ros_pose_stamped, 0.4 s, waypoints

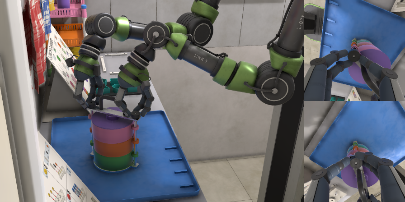R 630 -3 203, 0 -1 -100, -68 -73 1, 16, tips 0 -17 144, 12 10 144, -12 24 147. L 503 76 202, -1 0 -100, 97 23 -1, 17, tips 0 18 144, 12 -23 147, -12 -10 144. Base. Camera 660 1103 761, -18 -87 -45, -98 19 2
right_pose: {position: {x: 0.6301, y: -0.0028, z: 0.2030}, orientation: {x: 0.931, y: -0.365, z: -0.001, w: 0.005}}
right_gripper: {position: 0.0164}
right_thumb: {thumb_x: 0.0000, thumb_y: -0.0168, thumb_z: 0.1435}
right_index: {index_x: 0.0115, index_y: 0.0097, index_z: 0.1436}
right_middle: {middle_x: -0.0115, middle_y: 0.0236, middle_z: 0.1473}
left_pose: {position: {x: 0.5028, y: 0.0761, z: 0.2024}, orientation: {x: -0.621, y: -0.784, z: 0.005, w: 0.004}}
left_gripper: {position: 0.0175}
left_thumb: {thumb_x: 0.0000, thumb_y: 0.0180, thumb_z: 0.1442}
left_index: {index_x: 0.0115, index_y: -0.0227, index_z: 0.1471}
left_middle: {middle_x: -0.0115, middle_y: -0.0105, middle_z: 0.1445}
base: {forward: 0.0000, left: 0.0000, turn_left: 0.000}

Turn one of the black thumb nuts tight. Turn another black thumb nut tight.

right_pose: {position: {x: 0.6292, y: -0.0016, z: 0.2026}, orientation: {x: 0.999, y: 0.050, z: 0.001, w: 0.002}}
right_gripper: {position: 0.0350}
right_thumb: {thumb_x: 0.0000, thumb_y: -0.0252, thumb_z: 0.1448}
right_index: {index_x: 0.0115, index_y: 0.0296, index_z: 0.1464}
right_middle: {middle_x: -0.0115, middle_y: 0.0246, middle_z: 0.1463}
left_pose: {position: {x: 0.5024, y: 0.0779, z: 0.2025}, orientation: {x: -0.243, y: -0.970, z: 0.002, w: 0.004}}
left_gripper: {position: 0.0345}
left_thumb: {thumb_x: 0.0000, thumb_y: 0.0262, thumb_z: 0.1454}
left_index: {index_x: 0.0115, index_y: -0.0243, index_z: 0.1471}
left_middle: {middle_x: -0.0115, middle_y: -0.0266, middle_z: 0.1469}
base: {forward: 0.0001, left: 0.0000, turn_left: 0.000}
